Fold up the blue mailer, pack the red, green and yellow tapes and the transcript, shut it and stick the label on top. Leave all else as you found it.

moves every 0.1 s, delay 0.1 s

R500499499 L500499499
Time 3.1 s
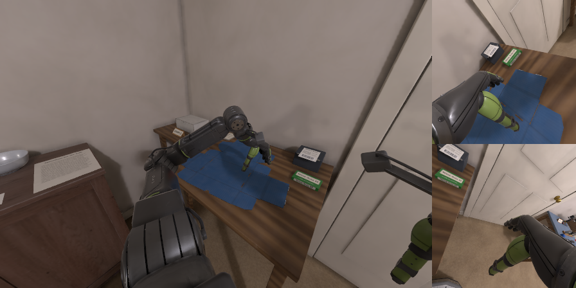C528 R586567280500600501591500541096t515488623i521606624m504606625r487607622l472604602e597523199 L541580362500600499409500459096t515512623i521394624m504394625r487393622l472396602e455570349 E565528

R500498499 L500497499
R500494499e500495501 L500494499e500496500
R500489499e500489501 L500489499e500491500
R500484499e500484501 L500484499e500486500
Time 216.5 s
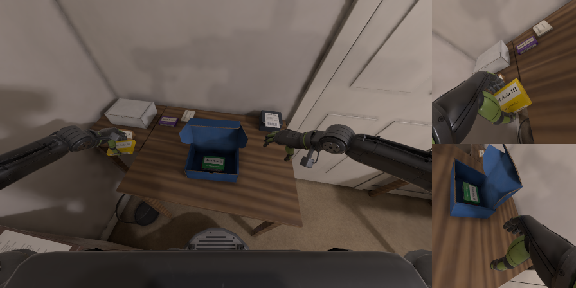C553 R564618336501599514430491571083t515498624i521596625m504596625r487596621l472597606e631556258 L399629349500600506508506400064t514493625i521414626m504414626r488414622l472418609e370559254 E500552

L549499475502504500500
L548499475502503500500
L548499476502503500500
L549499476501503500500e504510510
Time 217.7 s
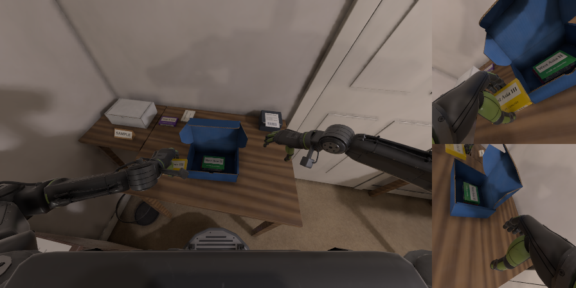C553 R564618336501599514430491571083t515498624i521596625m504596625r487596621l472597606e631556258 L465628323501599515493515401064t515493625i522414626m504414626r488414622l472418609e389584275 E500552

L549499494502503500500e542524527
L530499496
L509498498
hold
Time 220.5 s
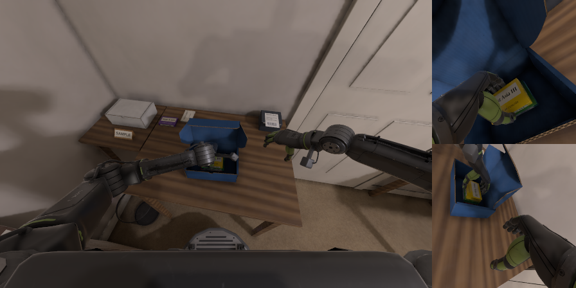C553 R564618336501599514430491571083t515498624i521596625m504596625r487596621l472597606e631556258 L499644341500600501489501401065t516494624i521414625m504414625r488414622l472418609e421595293 E500552

Lt500504500i500495500m500495500r500494500l500494500
Lt500506500i500493500m500493500r500493500l500488498
Lt500504500i499496500m500495500
Lm500498500
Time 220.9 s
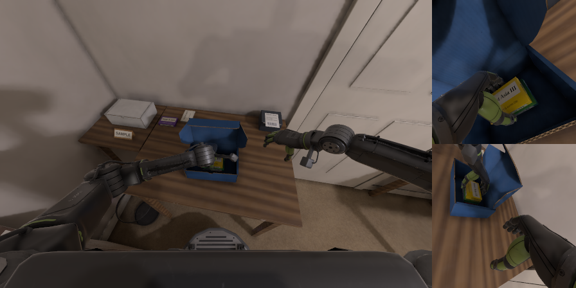C553 R564618336501599514430491571083t515498624i521596625m504596625r487596621l472597606e631556258 L499645341500600500490500401078t516500624i521407626m504407625r488407622l472407608e421595293 E500552

hold
hold
L499478498
L497459493
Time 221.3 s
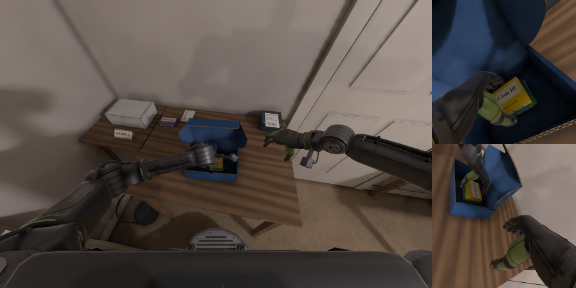C553 R564618336501599514430491571083t515498624i521596625m504596625r487596621l472597606e631556258 L499641341500600500490500401079t515501624i521407625m504406625r488406622l472404607e421594293 E500552

L489463478501500500500e485489502
L479476463503500500500e474495492
L467486460508500499500e463499479
L457492464512501499500t500502500i500497500m500497500r500497500l500498499e453498469
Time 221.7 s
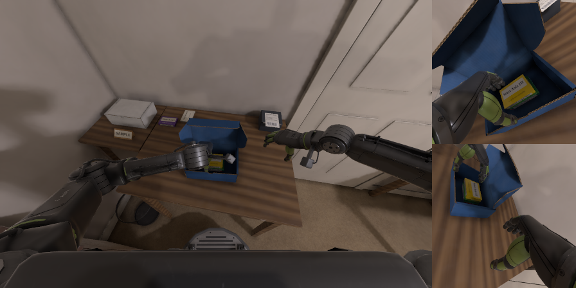C553 R564618335501599514430491571083t515498624i521596625m504596625r487596621l472597606e630556258 L490629328501600507490507401079t515501624i521407625m504406625r488406622l472404607e410592290 E500552

L451496473510506500500e444486464
L449498482504511500500e440472461
L446499490500514501500i500499500e441459457
L446500493498516501500e449451455
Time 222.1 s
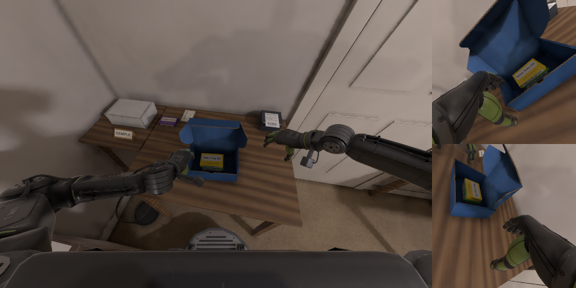C553 R564618336501599514430491571083t515498624i521596625m504596625r487596621l472597606e631556258 L471628321502599516478516404084t515503624i521404625m504404625r488403622l472403606e391585278 E500552

L446499495497516501500
L445499496497516502500
L446499498497516501500
L447499500498516501500
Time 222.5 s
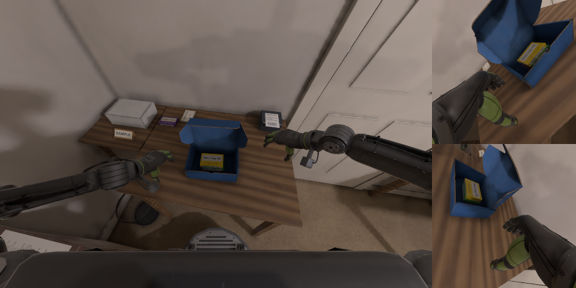C553 R564618336501599514430491571083t515498624i521596625m504596625r487596621l472597606e631556258 L444629319503599510452510413085t515503624i521403625m504403625r488403622l472402606e370559253 E500552

L455498502499514501500
L462499503499511501500
L466499503498510501500
L466500505498511501500
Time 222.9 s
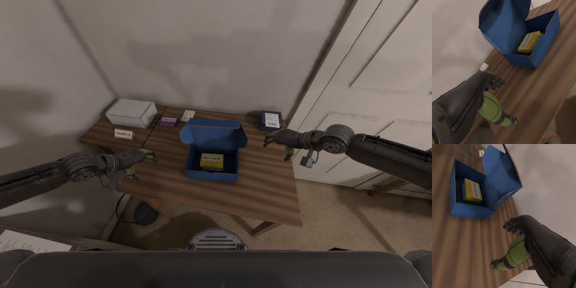C553 R564618336501599514430491571083t515498624i521596625m504596625r487596621l472597606e631556258 L426629321503600508437508423085t515503624i521403625m504403625r488403622l472402606e367551244 E500552

L468499509499512501500
L468499511499512501500
L467500520498514501500
L467500532498517502500
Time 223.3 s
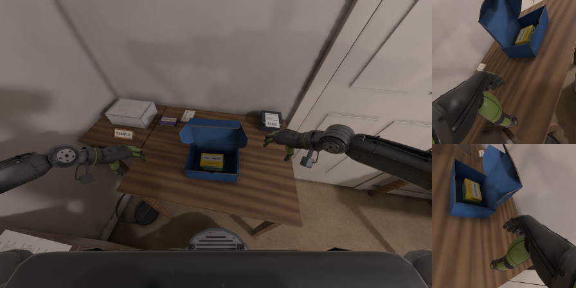C553 R564618336501599514430491571083t515498624i521596625m504596625r487596621l472597606e631556258 L411629328503600505423505436085t515503624i521403625m504403625r488403622l472402606e368552246 E500552

L471500541498518502500
L475500545498517502500e516518551
L479500543498515502500
L482500538499513502500
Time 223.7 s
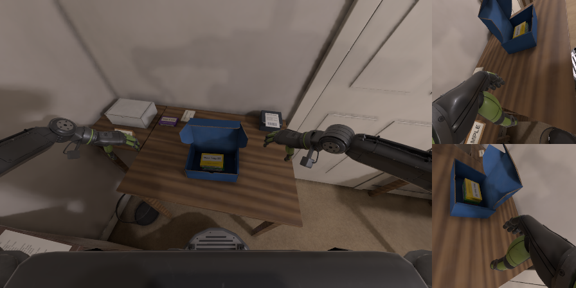C553 R564618336501599514430491571083t515498624i521596625m504596625r487596621l472597606e631556258 L401630344502600502410502455085t515503624i521403625m504403625r488403622l472402606e372558261 E500552

L485500531499511502500
L491499517499506501500
hold
hold
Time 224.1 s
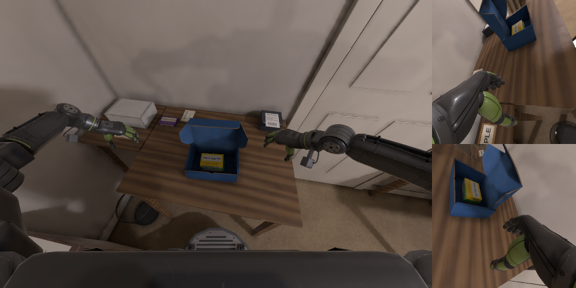C553 R564618335501599514430491571083t515498624i521596625m504596625r487596621l472597606e631556257 L396630355501600500405501468085t515503624i521403625m504403625r488403622l472402606e382563279 E500552

hold
hold
hold
hold
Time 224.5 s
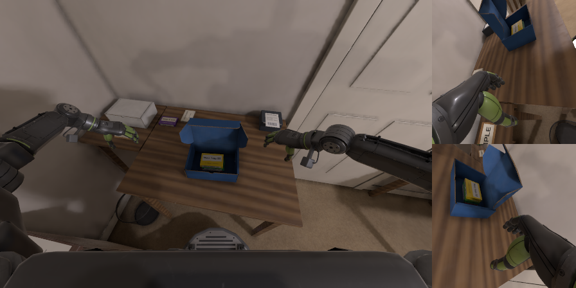C553 R564618336501599514430491571083t515498624i521596625m504596625r487596621l472597606e631556258 L396630355501600500405500467085t515503624i521403625m504403625r488403622l472402606e382563279 E500552

hold
hold
B501501497
B506505486
B512511472
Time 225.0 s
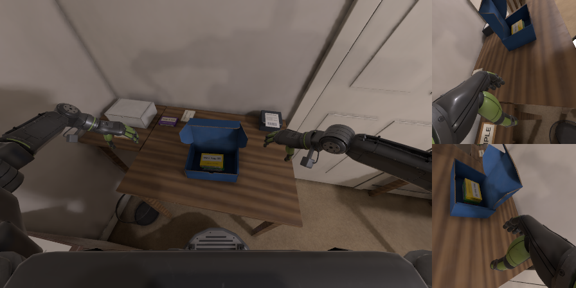C553 R564618336501599514430491571083t515498624i521596625m504596625r487596621l472597606e631556258 L396630355500600500405500467085t515503624i521403625m504403625r488403622l472402606e382563281 E500552

B519517458
B524521447
B528523438
B531525431
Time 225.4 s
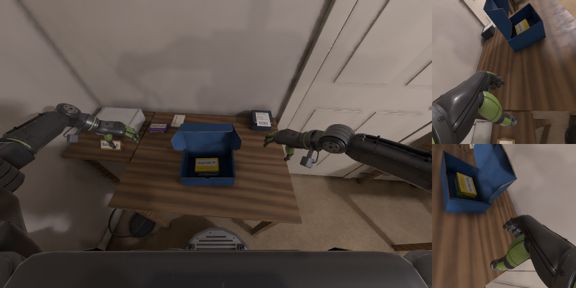C552 R564618336501599514430491571083t515498624i521596625m504596625r487596621l472597606e631556259 L396630356500600500405500467085t515503624i521403625m504403625r488403622l472402606e382563280 E500552

B532526429
L502498499 B532526430
B530525433
B526522441
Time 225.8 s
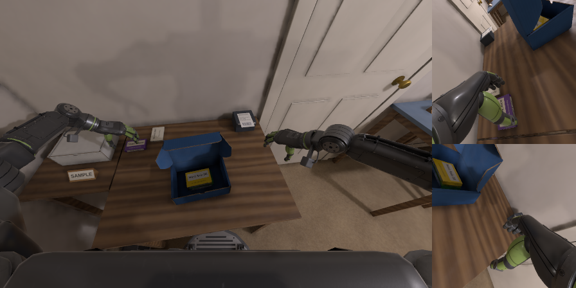C553 R564618336501599514430491571083t515498624i521596625m504596625r487596621l472597606e631556256 L396630355501600500405501467085t515503624i521403625m504403625r488403622l472402606e382563284 E500552

B522518450
B517514462
B510509476
B504503491
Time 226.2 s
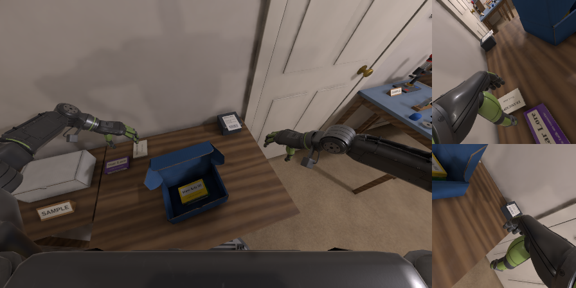C553 R564618335501599514430491571083t515498624i521596625m504596625r487596621l472597606e632556257 L397630355501600500405500467085t515503624i521403625m504403625r488403622l472402606e383563278 E500552

hold
hold
hold
hold
